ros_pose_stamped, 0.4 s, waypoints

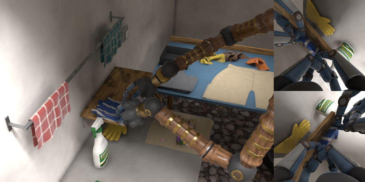R 770 -57 1135, 67 36 -65, 70 -1 71, 0, tips 0 -3 173, -25 0 111, 4 17 179, 18 0 144. L 762 47 1138, 66 -36 -66, -70 0 -71, 0, tips 0 2 173, -27 0 110, -5 -15 183, 12 0 139. Base. Camera 279 1205 2206, 26 -76 -59, -95 -32 -1
right_pose: {position: {x: 0.7696, y: -0.0573, z: 1.1349}, orientation: {x: 0.595, y: 0.687, z: 0.388, w: 0.149}}
right_gripper: {position: 0.0000}
right_thumb: {thumb_x: 0.0000, thumb_y: -0.0026, thumb_z: 0.1733}
right_index: {index_x: -0.0252, index_y: 0.0000, index_z: 0.1110}
right_middle: {middle_x: 0.0036, middle_y: 0.0167, middle_z: 0.1786}
right_ring: {ring_x: 0.0178, ring_y: 0.0001, ring_z: 0.1442}
left_pose: {position: {x: 0.7615, y: 0.0470, z: 1.1376}, orientation: {x: -0.592, y: 0.691, z: -0.388, w: 0.148}}
left_gripper: {position: 0.0000}
left_thumb: {thumb_x: 0.0000, thumb_y: 0.0021, thumb_z: 0.1734}
left_index: {index_x: -0.0270, index_y: -0.0001, index_z: 0.1098}
left_middle: {middle_x: -0.0049, middle_y: -0.0148, middle_z: 0.1825}
left_ring: {ring_x: 0.0125, ring_y: 0.0002, ring_z: 0.1393}
base: {forward: 0.0000, left: 0.0000, turn_left: 0.000}

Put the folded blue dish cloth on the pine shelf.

right_pose: {position: {x: 0.7669, y: -0.0572, z: 1.1334}, orientation: {x: 0.596, y: 0.688, z: 0.387, w: 0.147}}
right_thumb: {thumb_x: 0.0000, thumb_y: -0.0014, thumb_z: 0.1721}
right_index: {index_x: -0.0261, index_y: 0.0000, index_z: 0.1143}
right_middle: {middle_x: 0.0019, middle_y: 0.0174, middle_z: 0.1780}
right_ring: {ring_x: 0.0257, ring_y: 0.0001, ring_z: 0.1339}
left_pose: {position: {x: 0.7583, y: 0.0467, z: 1.1357}, orientation: {x: -0.593, y: 0.691, z: -0.386, w: 0.147}}
left_thumb: {thumb_x: 0.0000, thumb_y: 0.0020, thumb_z: 0.1727}
left_index: {index_x: -0.0262, index_y: -0.0002, index_z: 0.1143}
left_middle: {middle_x: -0.0052, middle_y: -0.0123, middle_z: 0.1813}
left_ring: {ring_x: 0.0178, ring_y: 0.0002, ring_z: 0.1289}
base: {forward: 0.0000, left: 0.0002, turn_left: 0.000}
